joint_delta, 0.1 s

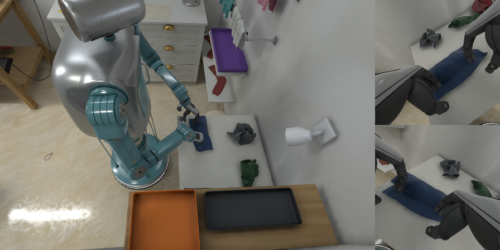R joints 9 18 -39 98 9 -63 47, 381 -91 43, -20 22 -95, 98 0 -21, 40, tips 15 19 125, 21 75 126, 4 75 125. L joints 20 21 -58 96 8 -64 66, 371 43 44, -20 -23 -95, -98 1 20, 40, tips 15 -19 124, 21 -74 125, 4 -75 125. Torso joints 366. Base. Camera 239 -595 1079, 10 50 -86, 99 -7 8

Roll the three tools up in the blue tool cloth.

R497497498485495516500499t500500500i500500500m500500500 L495494498484491513502501t500501500i500500500m500500500 B500500500
